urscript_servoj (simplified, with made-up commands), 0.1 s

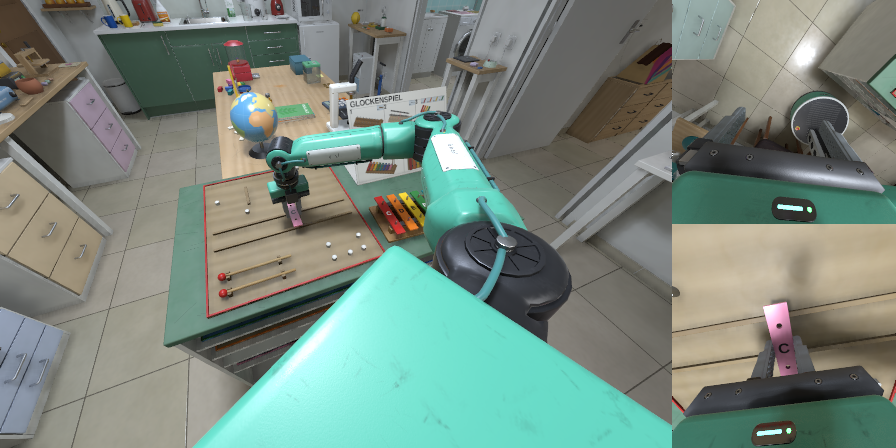R joints 80 59 -91 102 -97 82 69, 571 -343 48, 0 0 -100, -42 -91 0, 27. L joints -6 115 18 114 117 -90 29, 442 446 318, 0 0 -100, 0 -100 0, 110. Torso joints 570. Base. Head -46 48. Camera 109 -56 579, 46 -48 -75, -72 -69 0
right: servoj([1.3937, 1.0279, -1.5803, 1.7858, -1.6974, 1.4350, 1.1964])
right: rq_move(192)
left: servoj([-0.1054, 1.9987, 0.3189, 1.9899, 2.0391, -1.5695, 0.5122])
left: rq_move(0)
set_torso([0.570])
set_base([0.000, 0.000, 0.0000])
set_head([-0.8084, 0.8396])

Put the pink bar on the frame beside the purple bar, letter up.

right: servoj([1.4211, 1.1114, -1.5576, 1.8435, -1.6677, 1.4756, 1.1671])
right: rq_move(215)
left: servoj([-0.1045, 1.9986, 0.3190, 1.9907, 2.0393, -1.5699, 0.5128])
